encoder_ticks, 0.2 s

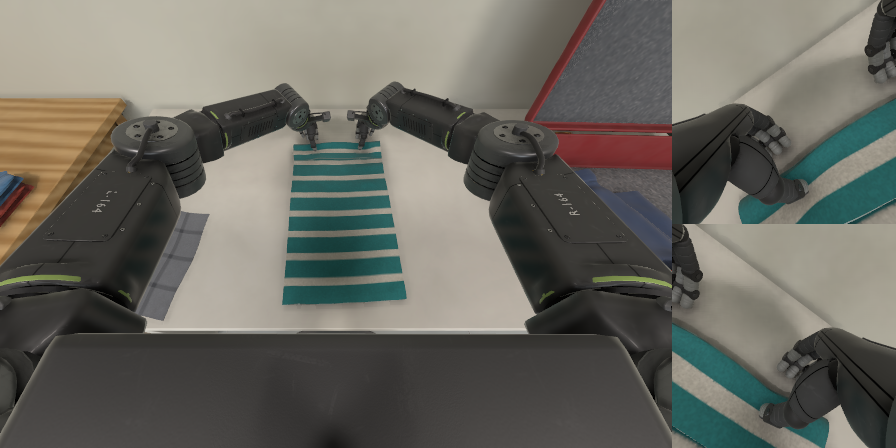R joints 79 13 -97 45 75 -43 42, 708 -73 776, -7 17 -98, 100 3 -7, 39, tips 13 13 104, 17 64 106, 3 65 105, -11 65 102, -23 67 92. L joints 80 13 -100 49 71 -44 52, 703 67 776, -6 -17 -98, -100 -3 7, 39, tips 13 -13 105, 18 -65 105, 3 -65 105, -10 -65 102, -23 -67 92. Torso joints 630. Base. Head 0 60. Camera 121 0 1283, 50 0 -87, 0 -100 0
2949,2191,939,2560,2905,1555,2531,39,13,13,104,17,64,106,3,65,105,-11,65,102,-23,67,92,2962,2194,907,2602,2860,1547,2642,39,13,-13,105,18,-65,105,3,-65,105,-10,-65,102,-23,-67,92,630,0,0,2048,2049,2731

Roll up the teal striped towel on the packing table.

2950,2197,936,2574,2897,1556,2544,29,13,18,104,17,58,106,3,60,105,-11,60,102,-23,62,92,2962,2195,905,2606,2856,1546,2651,30,13,-18,105,18,-60,105,3,-60,105,-10,-60,102,-23,-62,92,630,0,0,2048,2048,2731
